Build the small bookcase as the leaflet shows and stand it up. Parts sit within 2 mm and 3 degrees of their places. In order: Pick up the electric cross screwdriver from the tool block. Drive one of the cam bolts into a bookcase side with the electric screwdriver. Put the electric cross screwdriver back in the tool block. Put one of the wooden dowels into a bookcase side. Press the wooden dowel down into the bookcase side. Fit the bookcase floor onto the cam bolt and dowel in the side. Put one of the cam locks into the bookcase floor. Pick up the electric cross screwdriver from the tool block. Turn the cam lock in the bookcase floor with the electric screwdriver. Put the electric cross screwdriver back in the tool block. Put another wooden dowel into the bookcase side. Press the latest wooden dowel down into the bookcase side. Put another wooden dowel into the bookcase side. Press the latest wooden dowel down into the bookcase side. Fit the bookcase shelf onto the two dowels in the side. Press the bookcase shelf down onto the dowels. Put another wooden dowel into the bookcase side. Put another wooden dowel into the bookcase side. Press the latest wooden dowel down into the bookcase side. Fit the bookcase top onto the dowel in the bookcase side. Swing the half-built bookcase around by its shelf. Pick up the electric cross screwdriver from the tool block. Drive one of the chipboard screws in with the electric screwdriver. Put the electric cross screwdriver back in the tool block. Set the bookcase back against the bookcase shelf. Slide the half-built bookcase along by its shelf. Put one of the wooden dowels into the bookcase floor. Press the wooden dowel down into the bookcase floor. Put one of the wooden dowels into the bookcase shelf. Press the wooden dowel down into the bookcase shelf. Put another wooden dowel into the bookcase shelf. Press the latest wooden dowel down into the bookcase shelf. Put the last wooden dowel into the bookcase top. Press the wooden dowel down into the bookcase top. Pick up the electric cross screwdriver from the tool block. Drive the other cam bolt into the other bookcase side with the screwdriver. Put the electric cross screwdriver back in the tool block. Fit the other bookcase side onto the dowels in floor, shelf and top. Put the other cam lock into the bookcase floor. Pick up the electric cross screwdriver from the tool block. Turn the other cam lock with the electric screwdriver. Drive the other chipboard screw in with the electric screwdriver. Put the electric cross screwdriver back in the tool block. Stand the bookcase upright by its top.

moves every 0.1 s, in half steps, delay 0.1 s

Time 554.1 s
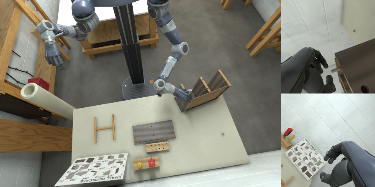C566 R374671373507586449539451422030t515524624i523569625m506569626r490540566l479539559e374698466 L572732348584541536460501592009t517470606i517435608m506457574r490460566l479461559e558703421

L502460502
hold
hold
hold
hold
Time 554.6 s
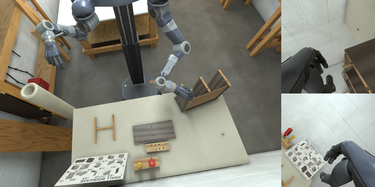C566 R374671373507586449539451422030t515524624i523569625m506569626r490540566l479539559e374698465 L572727348584540536460501592009t517470606i517435608m506457574r490460566l479461559e559701420

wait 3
Lt501501501i500499502
Lt501507509i498491511
Lt501522517i497476517
Lt500534516i498467513
L500498502t499533508i500473505
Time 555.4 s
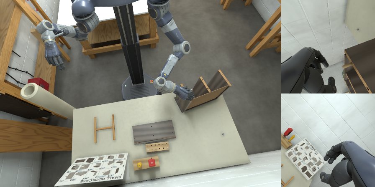C566 R374671373507586449539451422030t515524624i523569625m506569626r490540566l479539559e374698465 L572727348584540536460501592032t519484620i515418623m506457574r490460566l479461559e559701420

Lt497520500i501483498
Lt497509498
Li500497499
L500500502
